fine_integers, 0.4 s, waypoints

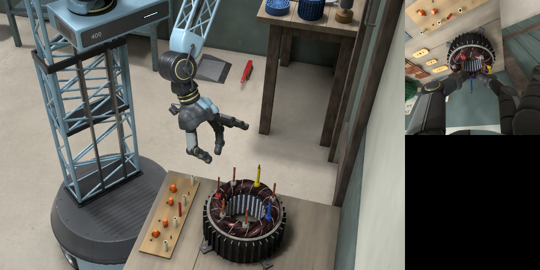R 664 15 1078, 40 13 -91, -18 98 6, 18, tips 0 -22 176, 30 125 157, 0 19 178, -30 124 157. Base. Camera 1484 -677 2140, -57 46 -68, 62 78 1
66351,1510,107751,-2284,27100,1359,1831,0,-2224,17572,3035,12474,15692,0,1937,17793,-3034,12443,15707,0,0,0

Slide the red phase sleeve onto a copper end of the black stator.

61487,-5051,103781,-1521,27278,1138,1894,0,-2245,17567,3034,12438,15732,0,1994,17789,-3034,12413,15742,7,0,0
